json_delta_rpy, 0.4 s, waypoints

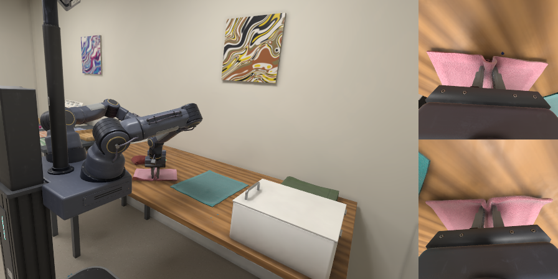R 443 -38 21, 13 13 -98, -70 72 0, 17. L 526 40 21, -13 -12 -99, 69 -72 0, 18. Base. Camera -431 -942 550, 82 52 -23, 55 -83 8

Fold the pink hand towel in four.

{"right": {"position": {"x": -0.9, "y": 0.3, "z": 27.6}, "rotation": {"roll": 0.0, "pitch": 0.4, "yaw": 0.0}, "grip": 0.11}, "left": {"position": {"x": 0.1, "y": 0.9, "z": 27.7}, "rotation": {"roll": 0.1, "pitch": 0.1, "yaw": 0.0}, "grip": 0.12}, "base": {"forward": 0.2, "left": 0.1, "turn_left": 0.0}}
